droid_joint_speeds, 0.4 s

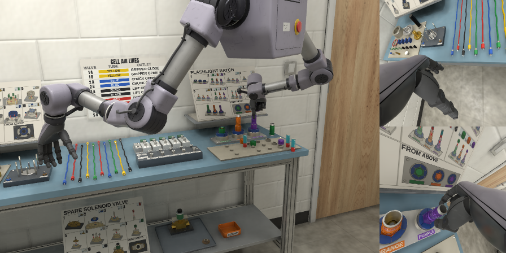R joints -29 41 108 -2 -77 97, 290 -547 983, -1 0 -100, 26 -96 0, 21, tips 14 22 125, 23 72 126, 5 44 69, -11 40 63, -27 38 55. L joints 18 27 85 27 -87 3, 491 451 1022, -37 -5 -93, -93 -7 37, 96, tips 15 12 123, 26 -105 124, 5 -106 125, -16 -106 122, -40 -102 103. Torso joints 662. Base. Camera -441 945 1402, 60 -75 -28, -79 -62 -3

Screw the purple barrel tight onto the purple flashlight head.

[-0.85, 0.90, -0.20, -0.22, 1.71, -0.07, 0.78, 0.000, 0.000, 0.000, 0.000, 0.000, 0.000, 0.000, -0.002, 0.008, 0.000, 0.000, 0.003, 0.000, -0.001, 0.005, 0.00, 0.00, 0.00, 0.00, 0.00, 0.00, 0.00, 0.000, 0.000, 0.000, 0.000, 0.000, 0.000, 0.000, 0.000, 0.000, 0.000, 0.000, 0.000, 0.000, 0.000, 0.000, 0.000, 0.000, 0.000, 0.000]
